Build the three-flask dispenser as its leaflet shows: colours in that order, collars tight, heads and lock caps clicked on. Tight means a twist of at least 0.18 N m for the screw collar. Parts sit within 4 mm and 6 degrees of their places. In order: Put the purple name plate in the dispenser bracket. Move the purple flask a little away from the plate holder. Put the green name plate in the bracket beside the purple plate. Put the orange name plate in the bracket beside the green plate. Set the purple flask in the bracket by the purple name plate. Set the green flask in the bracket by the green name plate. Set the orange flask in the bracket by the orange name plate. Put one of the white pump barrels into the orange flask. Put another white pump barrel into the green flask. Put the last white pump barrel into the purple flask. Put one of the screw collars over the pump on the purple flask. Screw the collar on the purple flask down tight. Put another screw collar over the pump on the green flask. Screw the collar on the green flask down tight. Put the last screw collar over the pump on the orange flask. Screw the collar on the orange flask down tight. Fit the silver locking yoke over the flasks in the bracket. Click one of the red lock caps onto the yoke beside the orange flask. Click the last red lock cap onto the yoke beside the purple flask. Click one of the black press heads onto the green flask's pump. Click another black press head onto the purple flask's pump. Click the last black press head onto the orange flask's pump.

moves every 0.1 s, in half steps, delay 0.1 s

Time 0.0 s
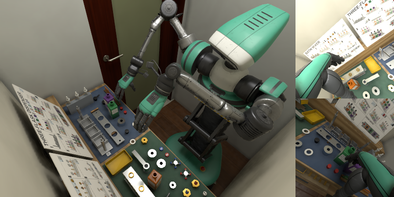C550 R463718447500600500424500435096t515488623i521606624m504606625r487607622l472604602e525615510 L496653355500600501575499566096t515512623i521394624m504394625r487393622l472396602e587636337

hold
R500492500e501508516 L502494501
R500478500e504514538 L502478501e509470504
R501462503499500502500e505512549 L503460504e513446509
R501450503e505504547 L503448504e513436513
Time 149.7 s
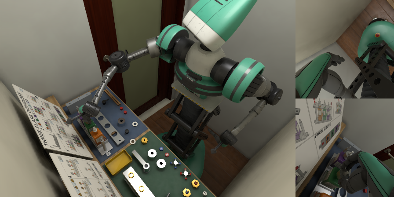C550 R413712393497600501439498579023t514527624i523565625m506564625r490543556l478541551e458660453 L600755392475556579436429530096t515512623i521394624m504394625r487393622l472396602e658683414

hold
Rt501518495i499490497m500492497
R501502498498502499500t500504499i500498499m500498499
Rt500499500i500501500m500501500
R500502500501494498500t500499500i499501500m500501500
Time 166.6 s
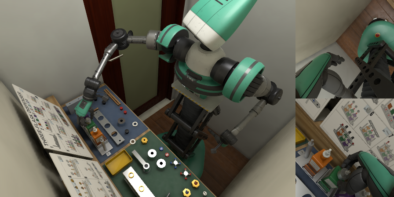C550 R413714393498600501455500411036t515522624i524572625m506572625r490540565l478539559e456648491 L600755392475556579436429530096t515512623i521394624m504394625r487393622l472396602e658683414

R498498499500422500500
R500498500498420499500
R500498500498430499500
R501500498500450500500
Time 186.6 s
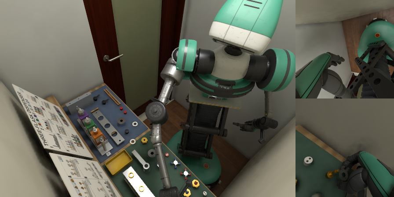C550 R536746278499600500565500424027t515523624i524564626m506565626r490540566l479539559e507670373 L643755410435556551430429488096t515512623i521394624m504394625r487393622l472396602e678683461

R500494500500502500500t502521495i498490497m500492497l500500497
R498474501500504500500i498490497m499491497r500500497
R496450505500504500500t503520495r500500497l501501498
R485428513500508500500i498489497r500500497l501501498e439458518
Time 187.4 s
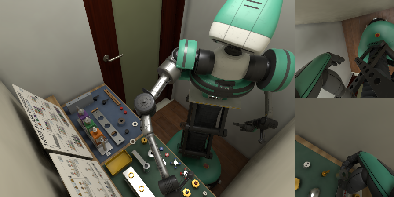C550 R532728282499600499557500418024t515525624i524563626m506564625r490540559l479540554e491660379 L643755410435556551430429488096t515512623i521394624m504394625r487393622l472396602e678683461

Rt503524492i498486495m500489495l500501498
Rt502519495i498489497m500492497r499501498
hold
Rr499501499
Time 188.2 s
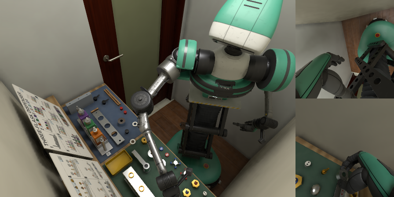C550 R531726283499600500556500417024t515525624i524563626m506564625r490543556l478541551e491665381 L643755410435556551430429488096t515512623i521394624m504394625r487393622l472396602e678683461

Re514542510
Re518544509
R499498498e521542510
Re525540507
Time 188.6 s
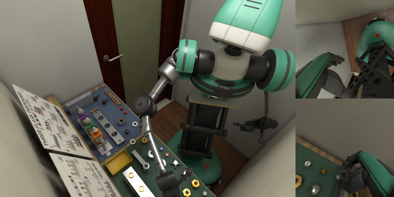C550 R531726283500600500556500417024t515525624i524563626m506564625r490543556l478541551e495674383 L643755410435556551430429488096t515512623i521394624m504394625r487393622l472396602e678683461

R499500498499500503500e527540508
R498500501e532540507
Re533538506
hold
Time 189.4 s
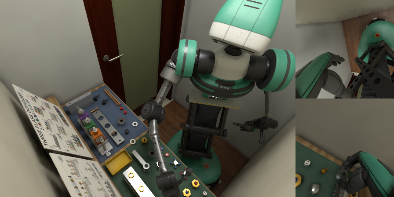C550 R531727283499600500556501417024t515525624i524563626m506564625r490543556l478541551e503684384 L643755410435556551430429488096t515512623i521394624m504394625r487393622l472396602e678683461

R489482515499506498500t503520494
R473464531501512497500
R454452546502518499500t503521494i498488496m500491496
R439448557500522500500t504524493i498486495m500490496
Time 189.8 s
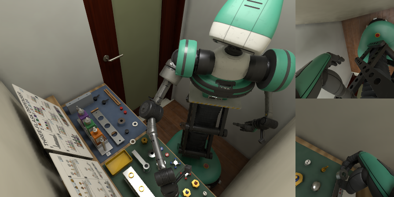C550 R527722287500600500551500414024t515525624i524564626m506564625r490543556l478541551e497684390 L643755410435556551430429488096t515512623i521394624m504394625r487393622l472396602e678683461

R431452562500524500500t504526492i497485495m500488495
R427456563502524499500t504528490i497484494
R426460566502526499500
R425464567502528499500
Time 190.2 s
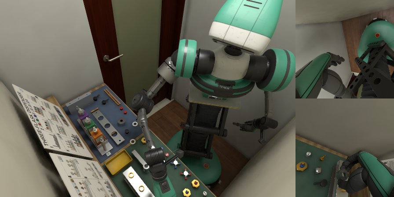C550 R512711301500600499535499406023t515525624i524563626m506564625r490543556l478541551e485683405 L643755410435556551430429488096t515512623i521394624m504394625r487393622l472396602e678683461

R423470568503528501500
R421474569503530501500
R421476569502530499500
R421478569502530499500
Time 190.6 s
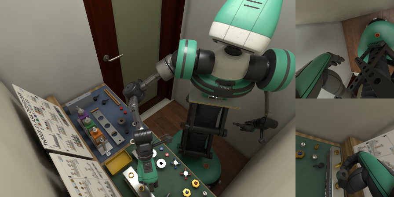C550 R494705317500600500511500401023t515526624i524563626m506564625r490543556l478541551e475678422 L643755410435556551430429488096t515512623i521394624m504394625r487393622l472396602e678683461

R421482569500530500500
R424484570500530500500
R424486570503528501500
R423486568503528501500e503492568
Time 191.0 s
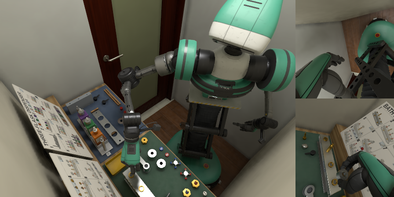C550 R479701331500600499491499400023t515526624i524563626m506564625r490543556l478541551e470668440 L643755410435556551430429488096t515512623i521394624m504394625r487393622l472396602e678683461

R420488567500528500500e519524560
R420492570502528499500
R419496573503528501500
R419496573503528501500
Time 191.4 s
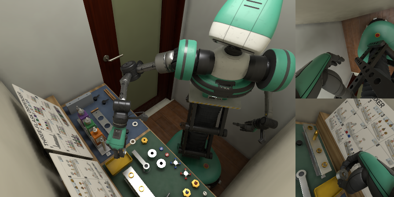C550 R460699348500600499468499405023t515526624i524563626m506564625r490543556l478541551e475675452 L643755410435556551430429488096t515512623i521394624m504394625r487393622l472396602e678683461

R419498573503526501500
R419500573503524501500
R418502571503524501500
R418506571500522500500e521512527
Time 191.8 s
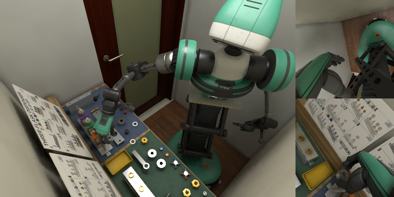C550 R446698361500600500454500411023t515526624i524563626m506564625r490543556l478541551e481680459 L643755410435556551430429488096t515512623i521394624m504394625r487393622l472396602e678683461

R420510570500518500500
R426512566503516501500
R443516551503512501500
R463518535500508500500
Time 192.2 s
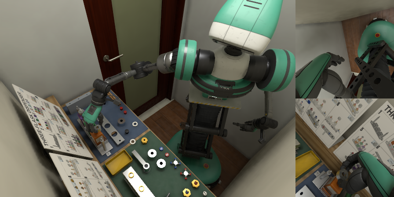C550 R430700376501600500442500418023t515526624i524563626m506564625r490543556l478541551e484682463 L643755410435556551430429488096t515512623i521394624m504394625r487393622l472396602e678683461

R481512518500504500500t502520495i498488496m500491497
Rt502519495m500492497
hold
hold
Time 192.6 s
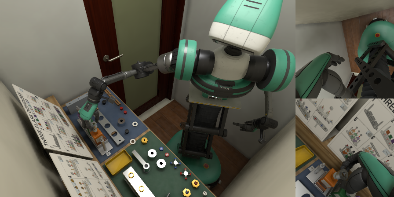C550 R426702379501600500440501420024t515525624i524563626m506564625r490543556l478541551e485683463 L643755410435556551430429488096t515512623i521394624m504394625r487393622l472396602e678683461

hold
R499502496
R499504491501500502500
R500512493
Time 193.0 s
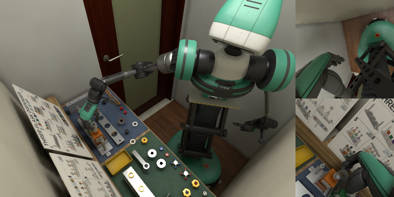C550 R426703378500600501440500420024t515525624i524563626m506564625r490543556l478541551e485682463 L643755410435556551430429488096t515512623i521394624m504394625r487393622l472396602e678683461

R501520497
R500526500
R500524500
R500514500
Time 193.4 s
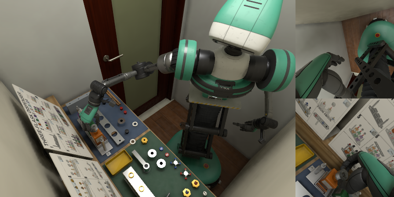C550 R426708378500600501440501420024t515525624i524563626m506564625r490543556l478541551e486684463 L643755410435556551430429488096t515512623i521394624m504394625r487393622l472396602e678683461

R502506499
hold
hold
R500498500498500501500
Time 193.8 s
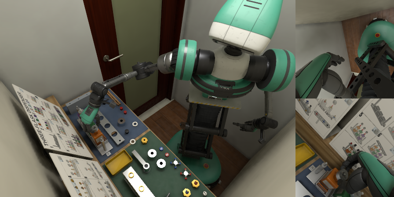C550 R426708378500600501440501420024t515525624i524563626m506564625r490543556l478541551e486684463 L643755410435556551430429488096t515512623i521394624m504394625r487393622l472396602e678683461

R499498503492500506500
R502500506485500510500
R506502508481498511500
R507502510484498511500
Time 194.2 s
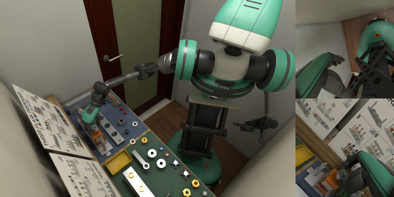C550 R426709379494599491441490420024t515525624i524563626m506564625r490543556l478541551e492688466 L643755410435556551430429488096t515512623i521394624m504394625r487393622l472396602e678683461

R505504507490500507500
R501506502
R498504497
R497502495502500499500
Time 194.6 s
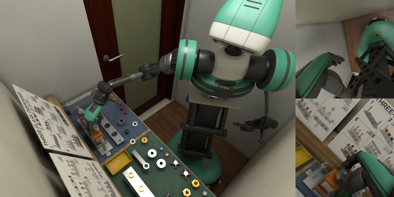C550 R427709379491599487442484420024t515525624i524563626m506564625r490543556l478541551e495690467 L643755410435556551430429488096t515512623i521394624m504394625r487393622l472396602e678683461

R495500493505500497500
R494500492507500495500
R494498492508500494500
R497498495510500493500
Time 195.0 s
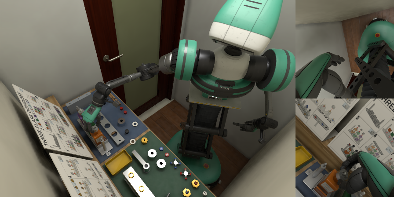C550 R426710378494599491441490420024t515525624i524563626m506564625r490543556l478541551e492688465 L643755410435556551430429488096t515512623i521394624m504394625r487393622l472396602e678683461

R499502498508500494500
R502504499505500497500
R502504499510500493500
R499504498515504490500
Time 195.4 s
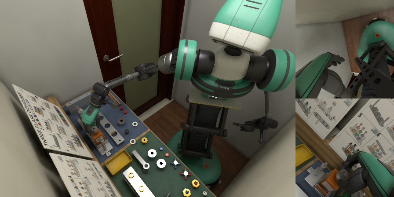C550 R426710378499600498441497419024t515525624i524563626m506564625r490543556l478541551e488686464 L643755410435556551430429488096t515512623i521394624m504394625r487393622l472396602e678683461

R500504500510526493500
R501502502502554499500e502502499
R502502503498576501500t503521494m500491496
R499502503498588504500t504524493i498487496m500490496
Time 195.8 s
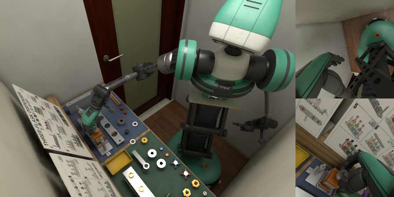C550 R426710378501600501413502451024t514525624i524563626m506564625r490543556l478541551e487685462 L643755410435556551430429488096t515512623i521394624m504394625r487393622l472396602e678683461

R499502498498594504500t504527491i497485495m500488495
R498502494498596501500t504528491
R499502496500600500500
R499504498502604499500
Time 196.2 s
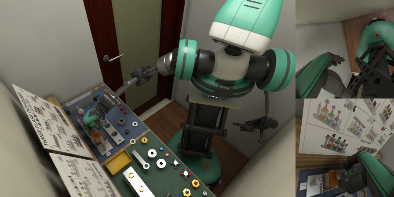C550 R426711378500600500402500521024t515525624i523563626m507564625r490543556l478541551e483687450 L643755410435556551430429488096t515512623i521394624m504394625r487393622l472396602e678683461

R497504499501586502500
R497504499501562502500e478482454
R499504498500548500500e448430492
R497504499499544498500e432392503
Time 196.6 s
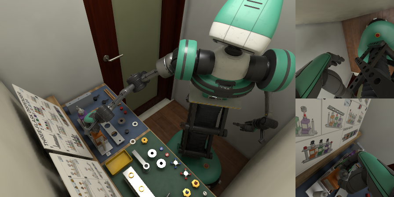C550 R425710377498600500419499559024t514525624i523563626m507564625r490543556l478541551e477681441 L643755410435556551430429488096t515512623i521394624m504394625r487393622l472396602e678683461

R498506501501546497500e441390492
R500506500501552497500e459404475
R497506499499554498500e471420469
R497506502499538498500t506528490m499488495e484450477
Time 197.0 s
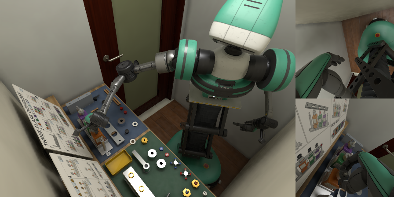C550 R425710378498600500446498584024t514525624i523563626m507564625r490543556l478541551e467660437 L643755410435556551430429488096t515512623i521394624m504394625r487393622l472396602e678683461

R497506502499516498500
hold
hold
R499494498e497490499
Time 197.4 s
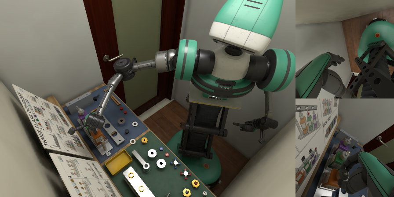C550 R425710378498600500452499588023t515525624i523563626m506564625r490543556l478541551e466658436 L643755410435556551430429488096t515512623i521394624m504394625r487393622l472396602e678683461

R499486498e494478499
R501486497500490500500t503524492i498486495m500490496
R502494499500480500500t502519495i499488496m500493497
R503498501499470498500
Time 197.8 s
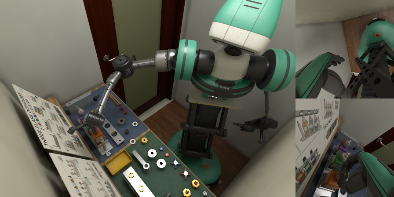C550 R424709378498600500446499584024t516525624i524564626m506564625r490543556l478541551e465652437 L643755410435556551430430488096t515512623i521394624m504394625r487393622l472396602e678683461

R503498501499464498500
R503498498502462499500t502521494i498487496m500492497
R503498498502462499500t502524492i497486495m500491496
R502500499500462500500t503527491i497485495m500489496
